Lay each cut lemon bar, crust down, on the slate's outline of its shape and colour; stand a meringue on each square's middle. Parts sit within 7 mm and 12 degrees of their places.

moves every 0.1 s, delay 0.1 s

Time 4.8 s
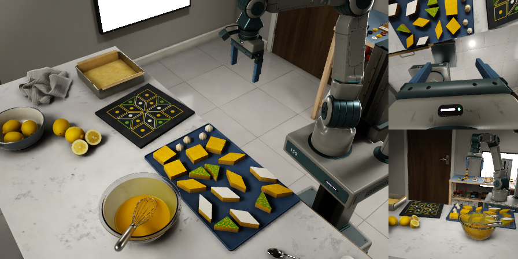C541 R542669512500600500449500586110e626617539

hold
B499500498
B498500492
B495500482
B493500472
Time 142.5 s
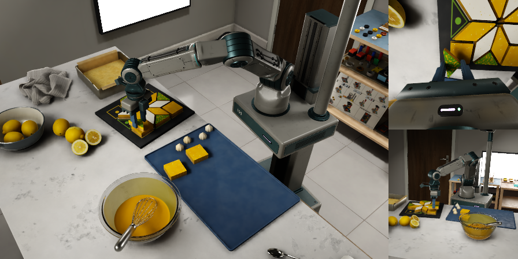C541 R448731519501600500560500580035e535649514

R462506532500509501500e465522515
R471505525500507501500e474518512
R481503516500504501500
R491501507
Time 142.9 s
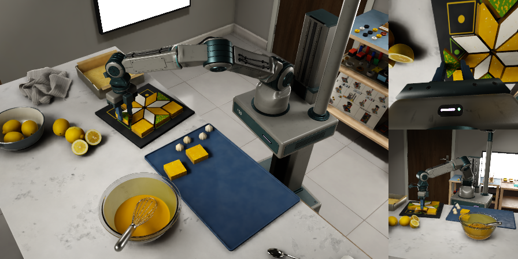C541 R434734531500600500569500573035e520658520

hold
R500500500500500500500
R501499500
R500501500
R500509499500501500500
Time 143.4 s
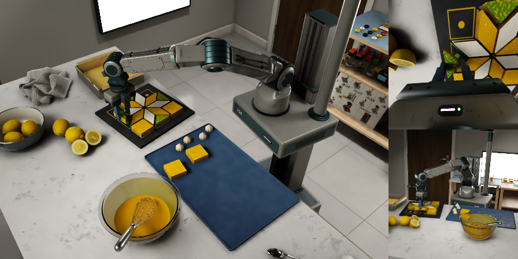C541 R432734532500600500569500572035e518659522

R499517498500503500500
R499517499
R500510499
R500507500
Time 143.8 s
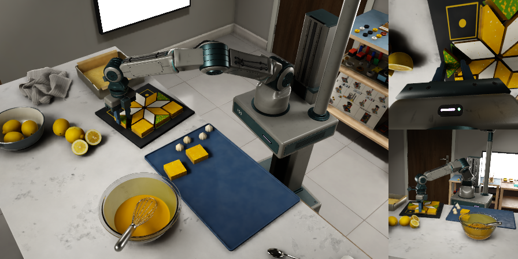C541 R432740531500600500571500570035e517661521

R500507500
hold
R500501500500500500507
hold
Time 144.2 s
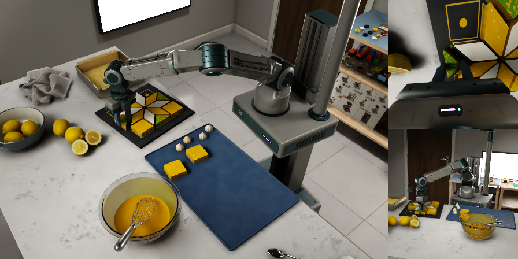C541 R432742531500600500571500570035e517662521

hold
hold
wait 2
R501496500506500494500
R500492500511500489500
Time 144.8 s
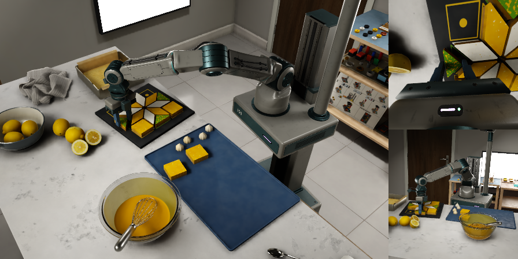C541 R432742531501600501571499570042e517662521

R499493499512500488500
R500496501510500490500
R504498505506500494500
R507500508
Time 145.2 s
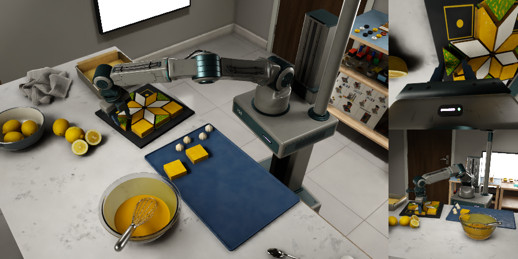C541 R432739531516597516569477569042e511671521

R509499509
R509500508
hold
R502500501
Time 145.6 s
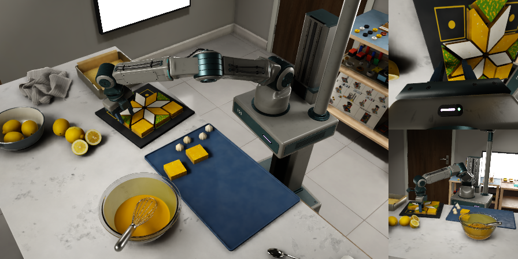C541 R435739535517597517569476568042e512669521

hold
hold
R500490501496500504500e508489498
R501482500492500509500
R505480495491499510500
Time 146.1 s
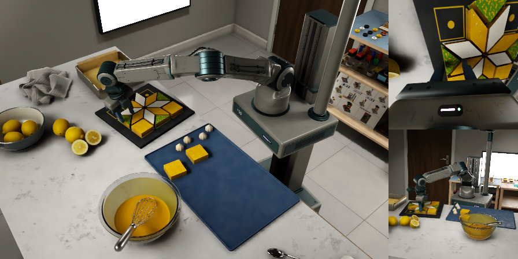C541 R435737535513598513570481569042e514667520

R510486487492497508500
R516491476493495506500
R524494467494493505540
R530496462497492503540
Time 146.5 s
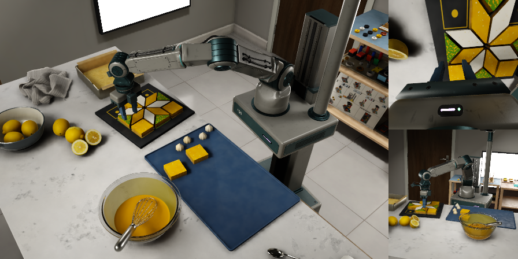C541 R441731528502600502567497574042e523655518

R531498460499491501539e533486483
R531499459500491500500e531490483
R532499459500491500500e529492485
R532499459500491500500
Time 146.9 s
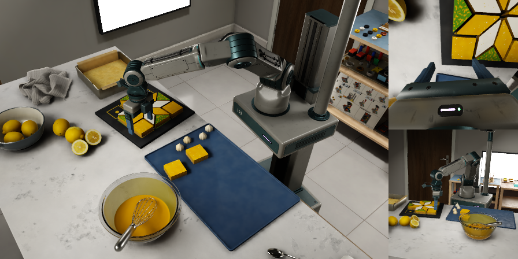C541 R454731511499600500558500582092e537649512

R531500459500491499500
R531502459500491499500
R531504460500491500500
R532507460500491500500e524500488
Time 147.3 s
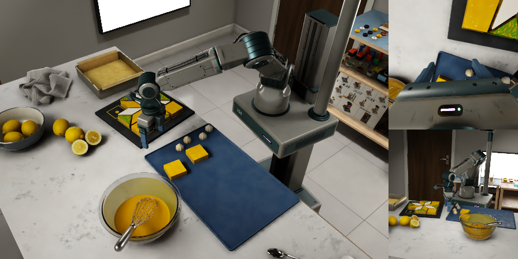C541 R467731494500600500546500589092e548646508

R531510459500491499500e522503487
R530512460500492499500e520504488
R528511463499492500500e518503489
R522509473499494500500e513503492
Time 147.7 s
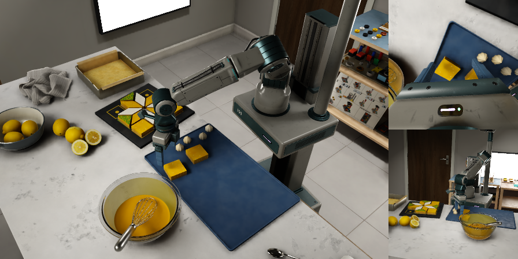C541 R480735478500600501535499594092e558646503

R514506482500496500500
R506503492
hold
hold
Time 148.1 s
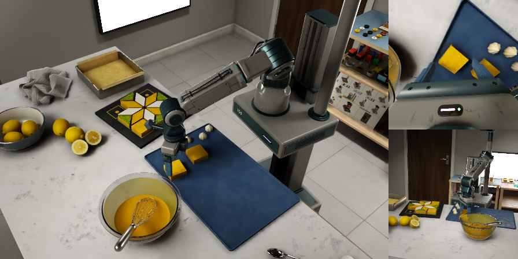C541 R485738471500600501530500595092e562647500

hold
R499510500
R499518500
R499519500
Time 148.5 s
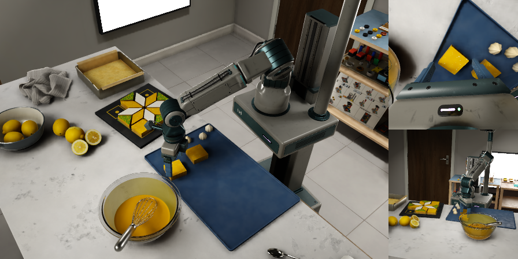C541 R485740471500600500530500595092e562648500

R500512501
R500505500
hold
hold
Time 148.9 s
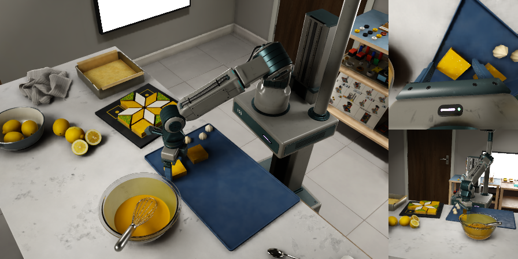C541 R485744471500600500530500595092e560650498

hold
R500500501500499500480
hold
hold
hold
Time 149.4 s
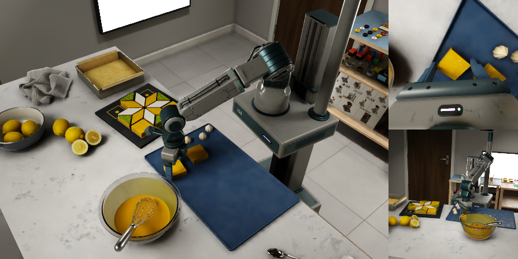C541 R485744471500600500529500596081e560650499

hold
hold
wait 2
R500490500
R499481501
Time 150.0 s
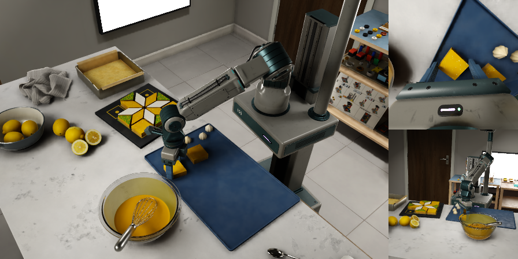C541 R485744471500600500530500596075e560650499

R495474506
R490475514500499500500
R479479525500497500500
R471485537500496500500e481495513
